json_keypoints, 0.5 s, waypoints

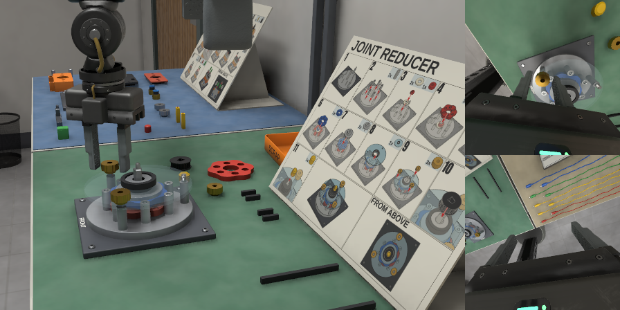R 517 -350 370, 0 0 -100, 0 -100 0, 110. L 421 206 80, 0 0 -100, 92 -39 0, 41. Base. Camera 479 -656 398, 15 93 -34, 99 -16 1
{"right": {"points": [517.2, -350.4, 490.0, 517.1, -285.3, 370.0, 517.1, -415.3, 370.0]}, "left": {"points": [420.5, 206.2, 199.8, 448.8, 194.6, 79.9, 392.7, 218.1, 79.8]}, "base": [0.0, 0.0, 0.000]}

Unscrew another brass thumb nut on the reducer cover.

{"right": {"points": [516.9, -350.2, 490.1, 516.9, -285.2, 370.1, 516.9, -415.2, 370.1]}, "left": {"points": [420.9, 206.0, 199.3, 430.6, 202.1, 79.3, 411.4, 210.1, 79.3]}}
